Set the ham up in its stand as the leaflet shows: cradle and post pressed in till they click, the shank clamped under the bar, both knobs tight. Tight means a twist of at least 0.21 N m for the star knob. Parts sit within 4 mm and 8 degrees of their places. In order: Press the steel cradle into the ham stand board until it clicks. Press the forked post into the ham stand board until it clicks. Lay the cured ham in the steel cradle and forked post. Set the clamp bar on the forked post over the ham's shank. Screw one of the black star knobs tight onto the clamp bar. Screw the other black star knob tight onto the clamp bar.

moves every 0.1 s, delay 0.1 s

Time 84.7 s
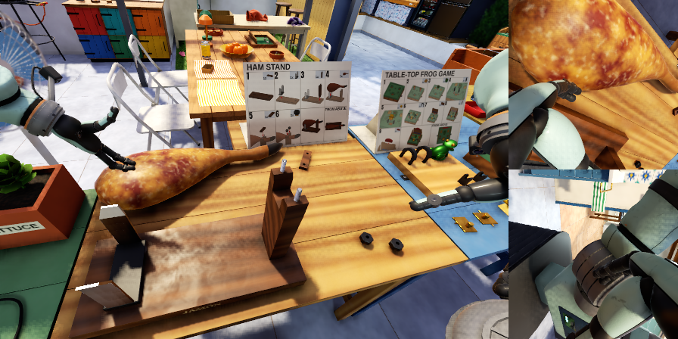C545 R555552275429567477529498404081t513489603i518588605m504589606e615512247 L438573338598510514511401497081t513531589i517390590m503390591e400518260 E479534

R490496512503503507500
R485495519503506511500
R480492526504509515500e505512519
R475488534504512518500e505515523
R470483542503516520500e503514526
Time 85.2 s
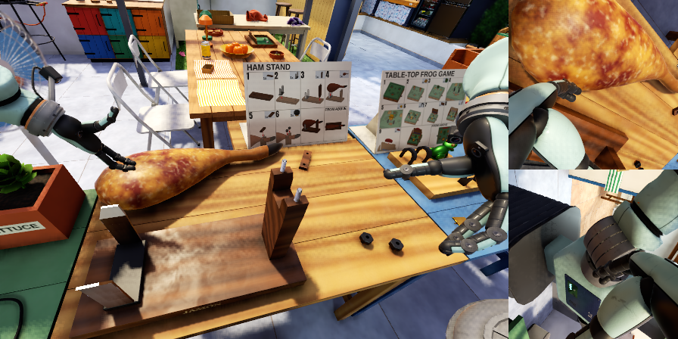C545 R546549287416552489518508402081t513489603i518588605m504589606e617515253 L438573338598510514510401497081t513531589i517390590m503390591e400518260 E479534

R467476550501521522500m499500500e502515528
R466470559498525525500e500517530
R468465569494529526500 L500499498
R473462578488533527500
R479462586481536527500
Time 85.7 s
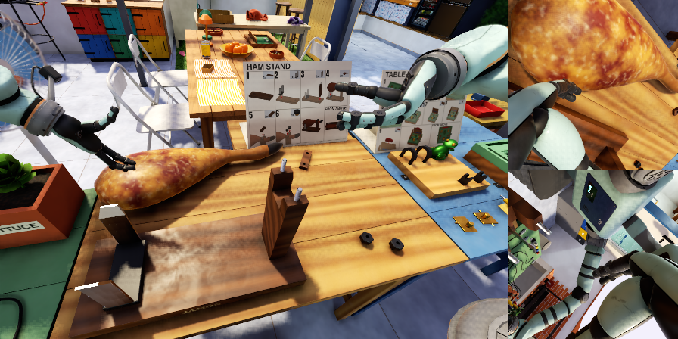C545 R529533321405513528471501404081t513489603i518588605m503589605e617524270 L438573337598510515510401497081t513531589i517390590m503390591e400517259 E479534

R487468593474537527500
R495478597468537526500e484519537
R500493598461536524500e480517536
R502511592456533521500e477518535
R501530583451529519500e474519535
